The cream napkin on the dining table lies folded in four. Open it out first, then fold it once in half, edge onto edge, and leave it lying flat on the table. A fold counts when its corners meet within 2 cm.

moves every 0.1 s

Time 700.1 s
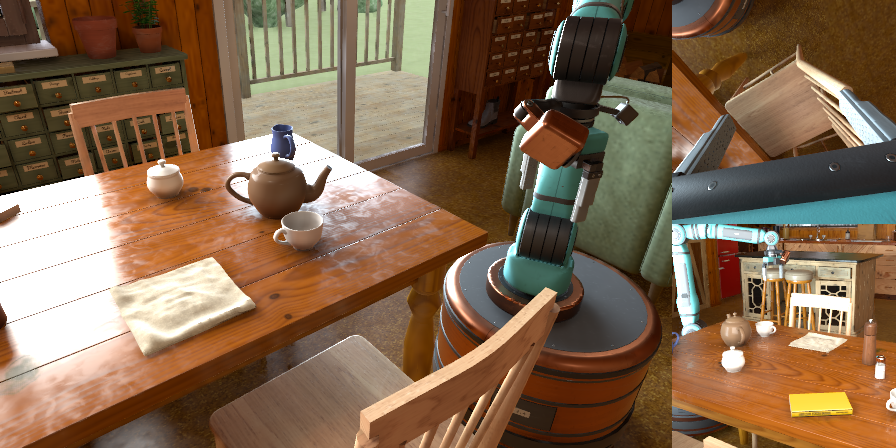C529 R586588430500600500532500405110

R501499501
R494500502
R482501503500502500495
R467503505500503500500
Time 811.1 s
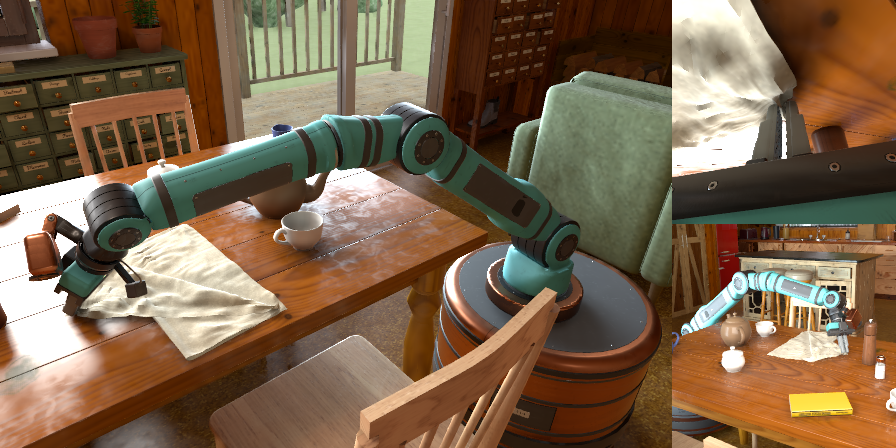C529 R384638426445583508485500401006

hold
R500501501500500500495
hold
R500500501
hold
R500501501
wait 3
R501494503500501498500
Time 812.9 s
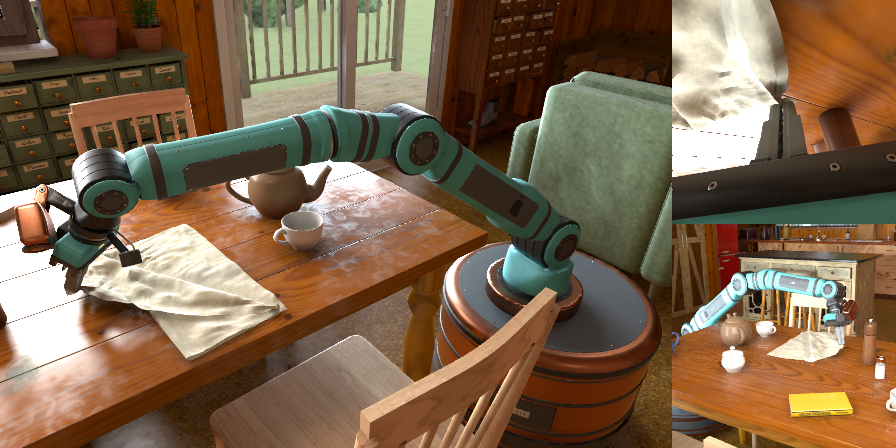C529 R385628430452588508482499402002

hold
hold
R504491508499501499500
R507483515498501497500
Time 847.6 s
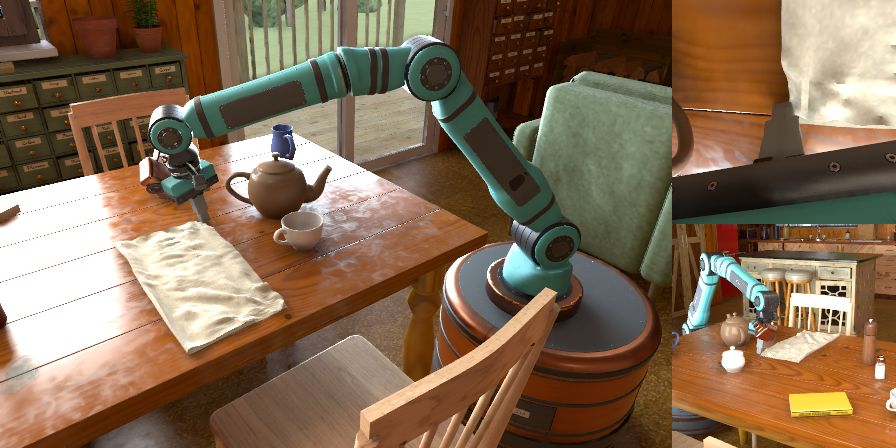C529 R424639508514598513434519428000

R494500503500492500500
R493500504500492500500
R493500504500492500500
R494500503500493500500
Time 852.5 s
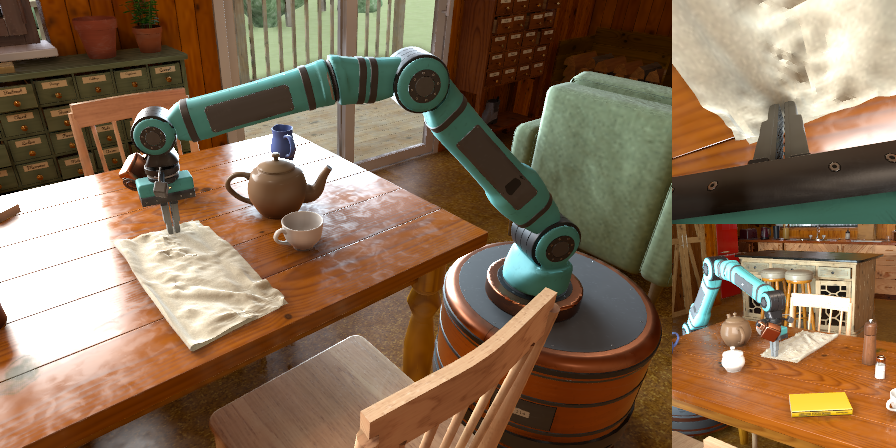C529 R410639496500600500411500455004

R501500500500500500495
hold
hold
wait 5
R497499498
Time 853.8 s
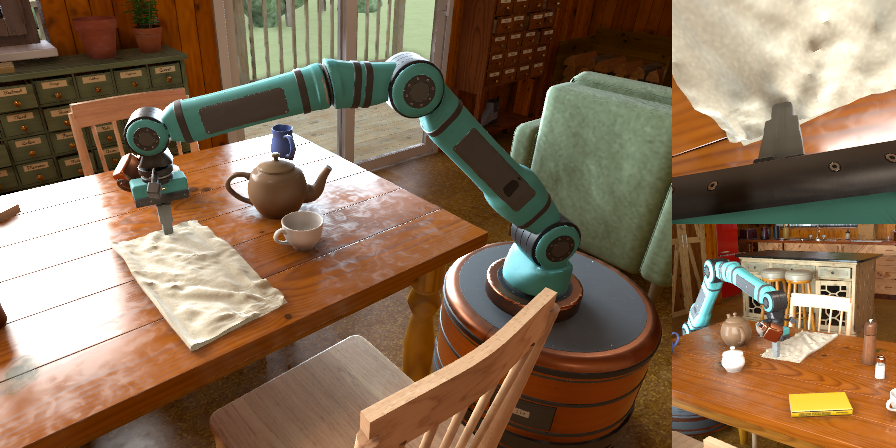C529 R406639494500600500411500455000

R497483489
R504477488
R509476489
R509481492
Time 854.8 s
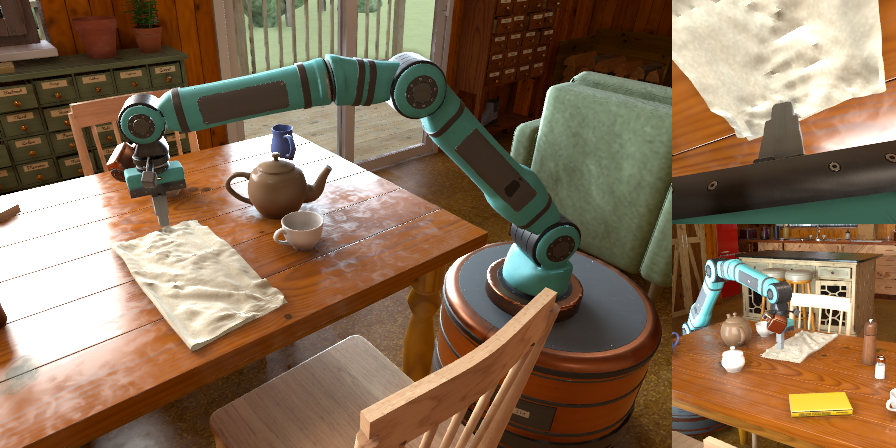C529 R407631490500600500411500455000

R508496493500498500500
R516494485500495500500
R526491474500490501500
R535489466500487501500
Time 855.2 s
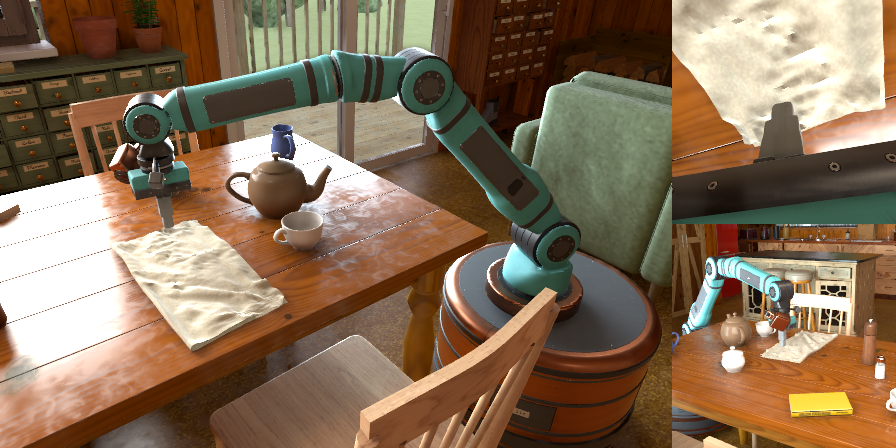C529 R412630484500600500414500449000

R541488460500484500500
R545489457500483500500
R546492456500481500500
R546495456500479500500
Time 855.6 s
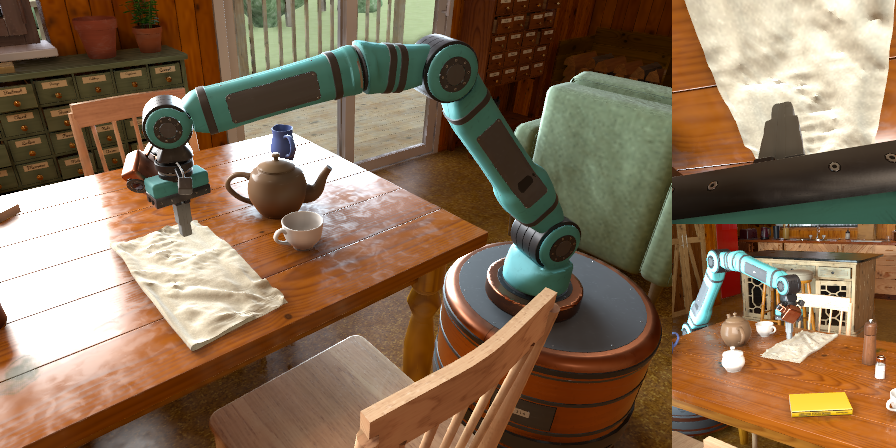C529 R426627471499600500425500434000

R546498456500478500500
R546501456500477500500
R546502457499477500500
R547503457499476499500
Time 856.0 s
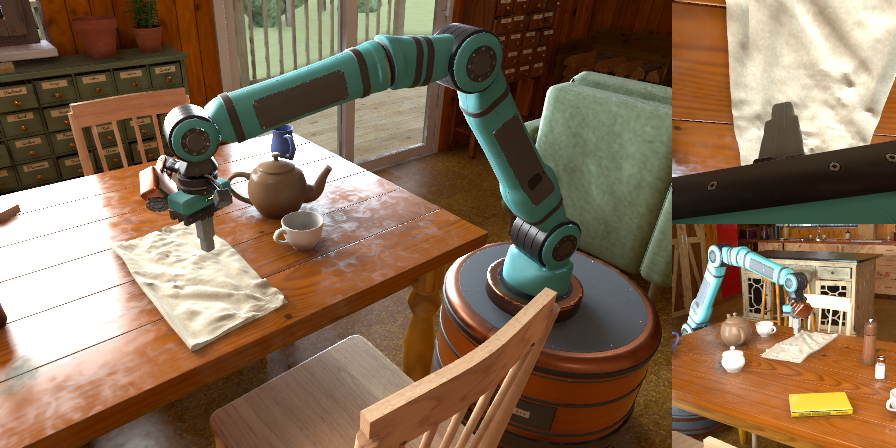C529 R440628457499600500444500417000

R547504457499476499500
R546505457500476500500
R545504457500477500500
R543503459500478500500
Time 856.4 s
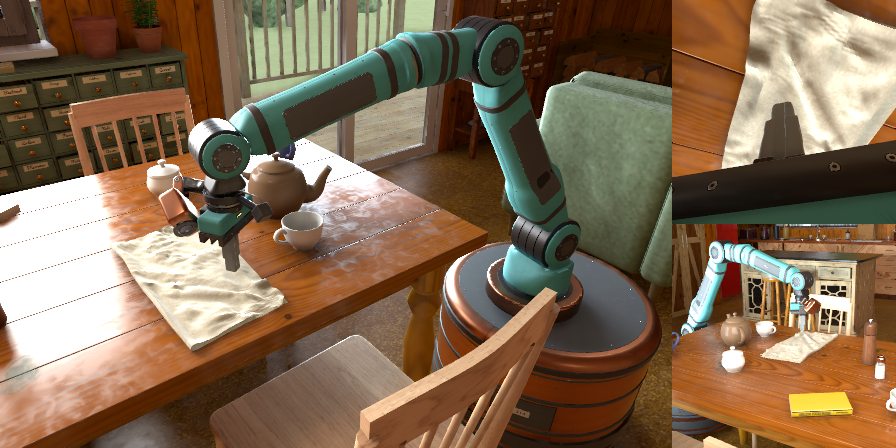C529 R452629444499600500465500406000

R537503465499481500500
R531502473499485500500
R520501483499490500500
hold
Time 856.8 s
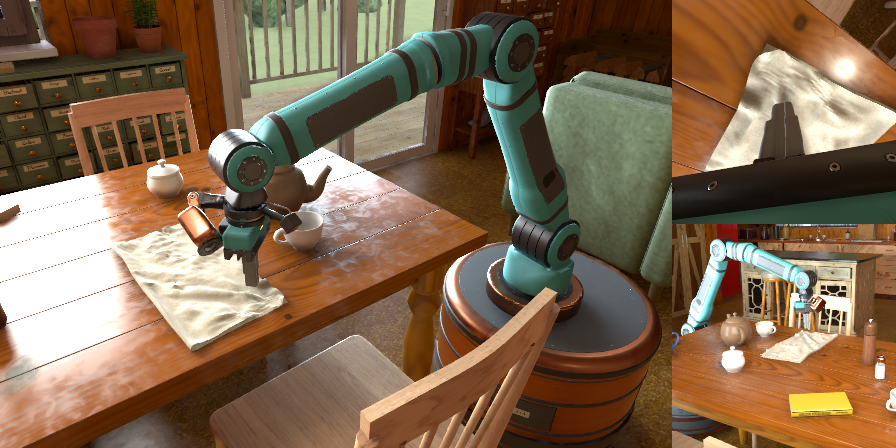C529 R463630434499600500484500401000

hold
hold
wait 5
R500498502
hold
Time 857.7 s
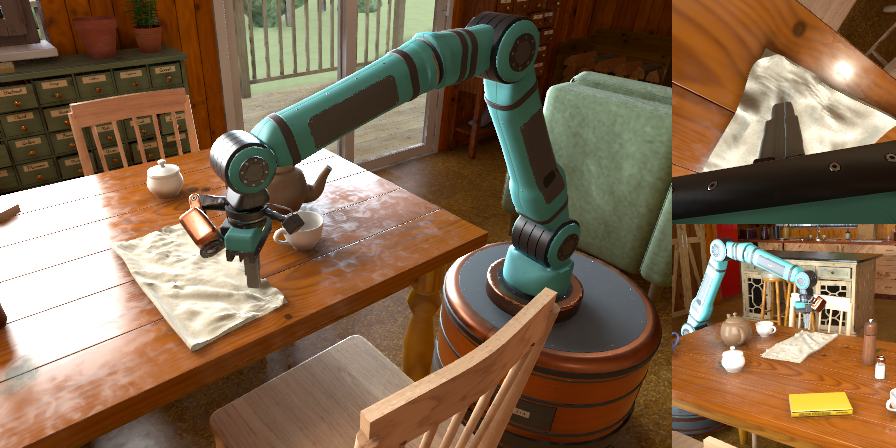C529 R464630433499600500485499401000

hold
hold
hold
R505503500
R511507500500500499500
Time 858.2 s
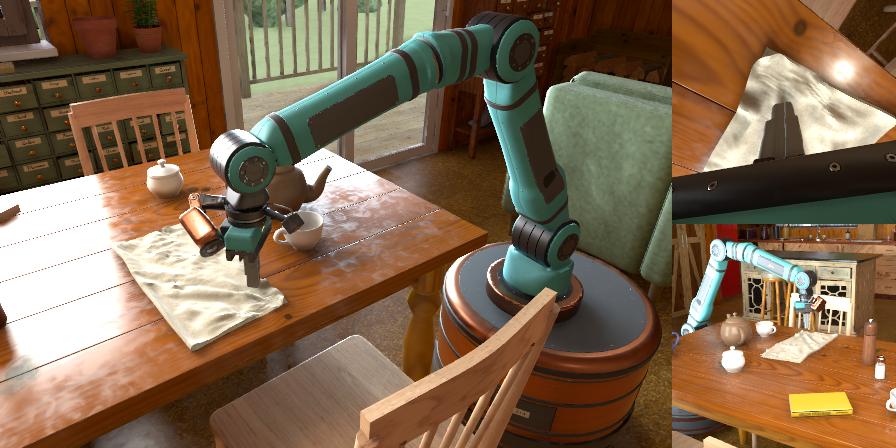C529 R463630433499600500485499401000

R517513500
R520516500
R520516500
R517514500
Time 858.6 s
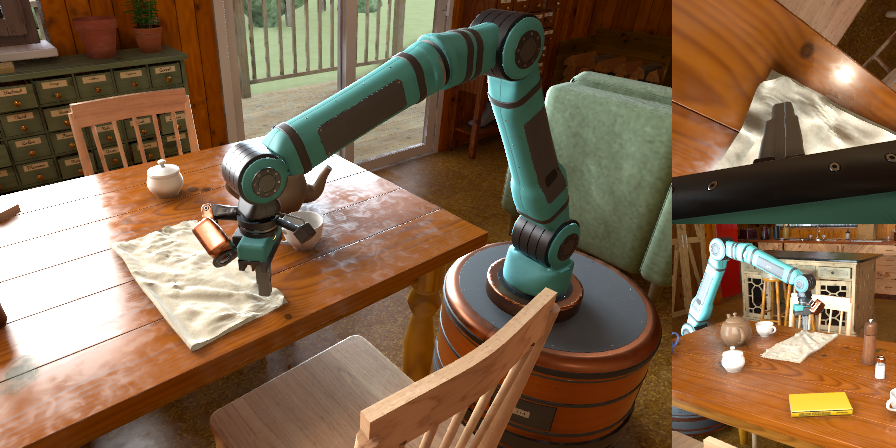C529 R469635433500600500485500401000

R517510499501500500500
R517506499
R517504498
R515503499
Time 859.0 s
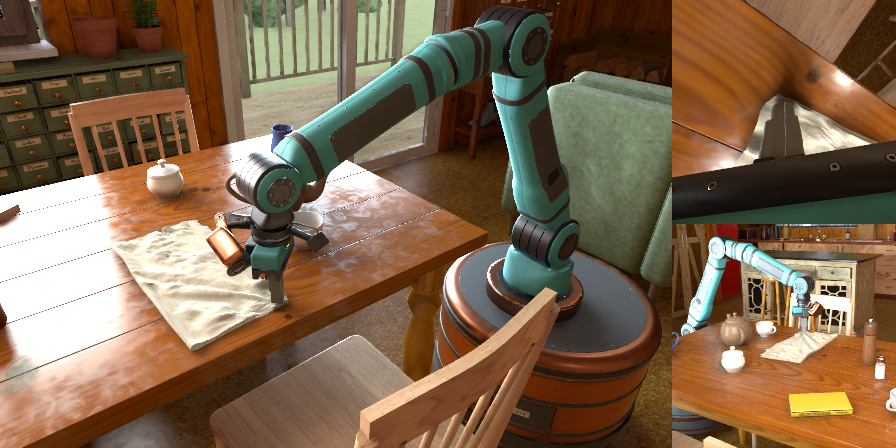C529 R474639432500600501485501401000

R511503500
hold
hold
hold
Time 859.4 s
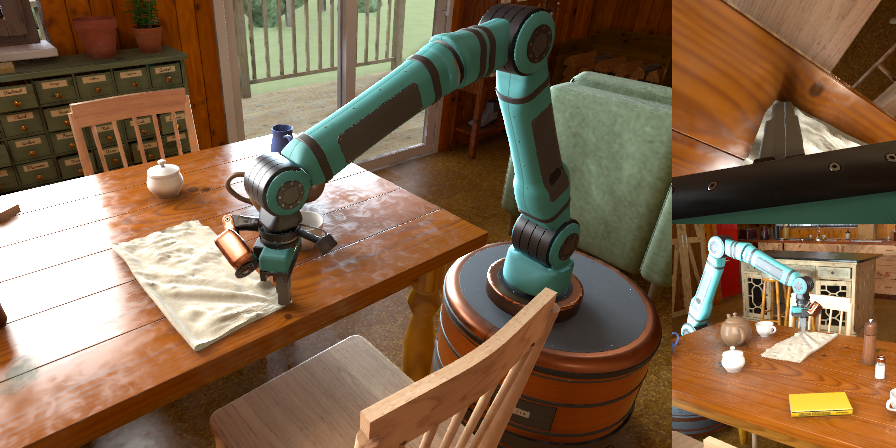C529 R477639432500600501485501401000

hold
R499492501499500500510
R496482501499499500520
R488471502
R481464504499500500510
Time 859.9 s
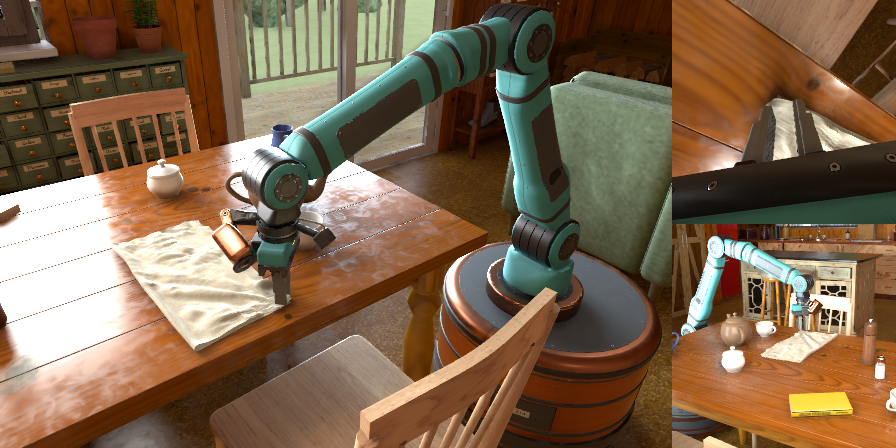C529 R476635432500600500485500401020

R478466504
R480471504
R487480503500500500500
hold
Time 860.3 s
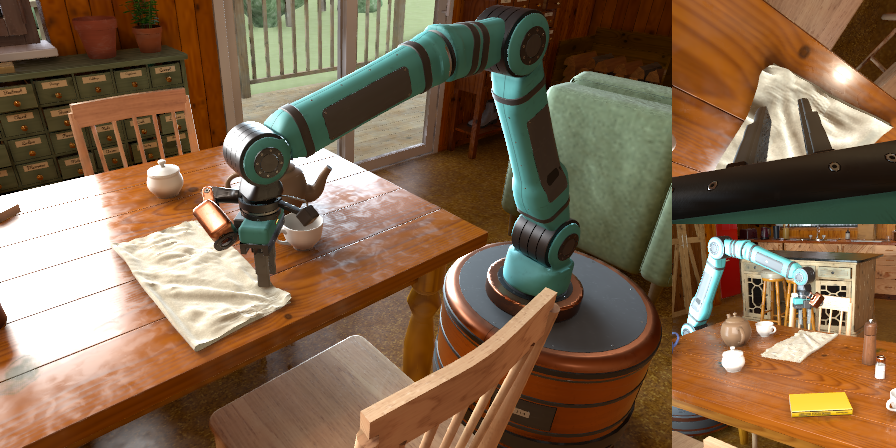C529 R469626433500600499485499401030

R498494502
hold
hold
hold
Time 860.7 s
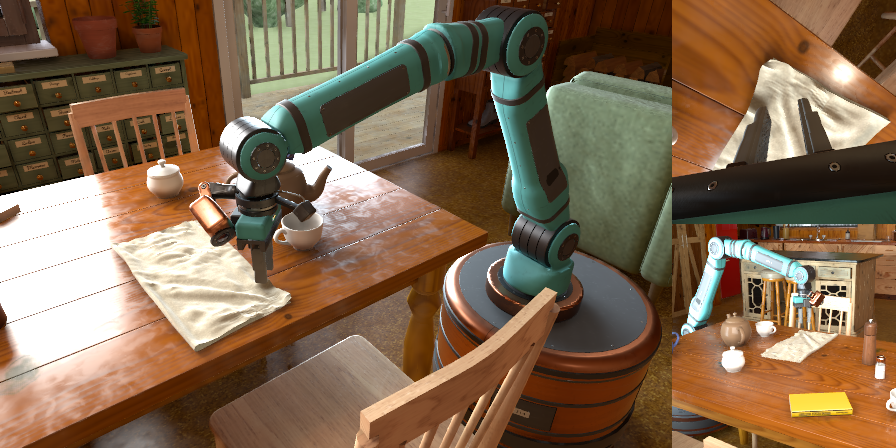C529 R469625433500600500485500401030

R504488501500500500508
R508476502500500500522
R514460503
R518449504500500500516
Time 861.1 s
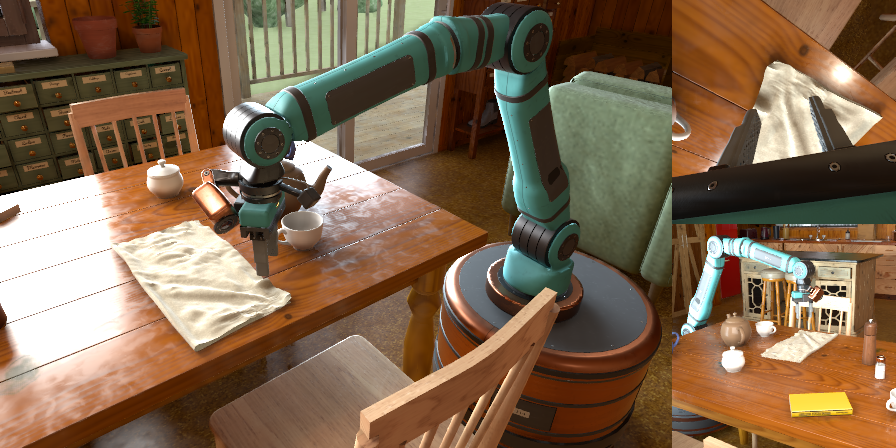C529 R471617434500600500485500401063

R521441504
R522437504500500500514
R523436504
R522438504500500500508
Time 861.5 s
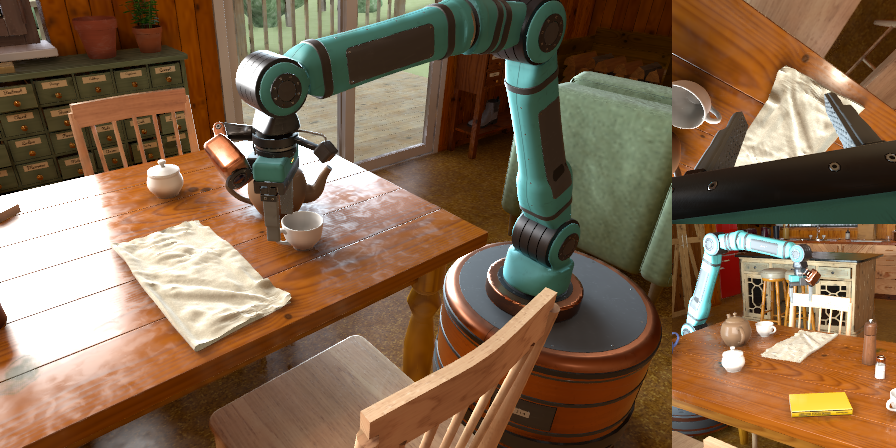C529 R478598435500600500485500401090

R520446504
R516456503
R510471502
hold
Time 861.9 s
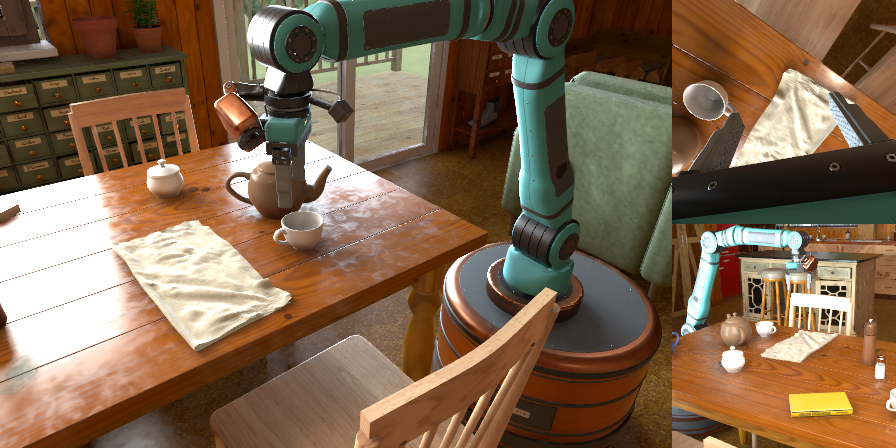C529 R483585435500600500485500401090

hold
hold
hold
hold
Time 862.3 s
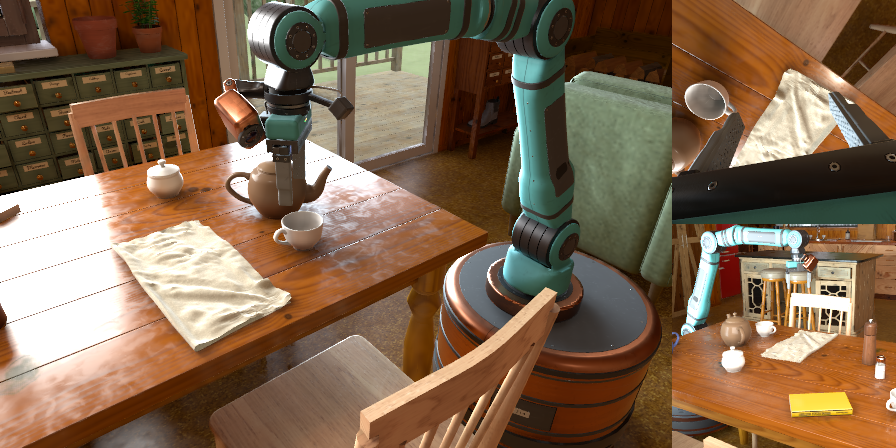C529 R483585435500600500485500401090

hold
hold
hold
hold
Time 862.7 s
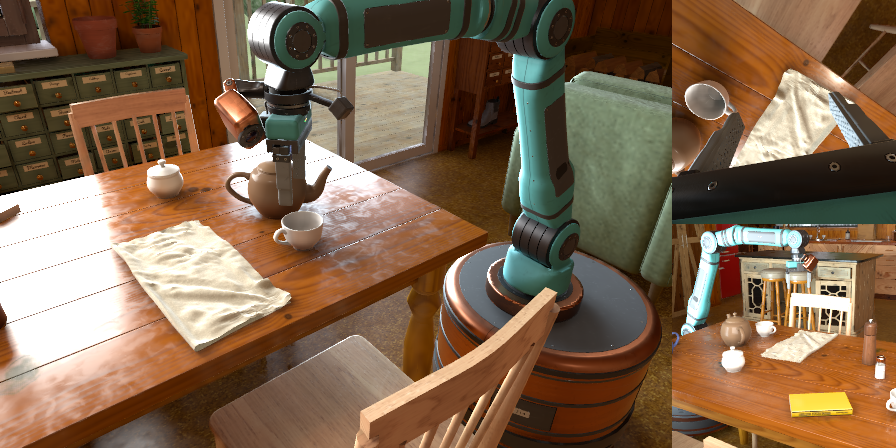C529 R483585435500600500485500401090

done
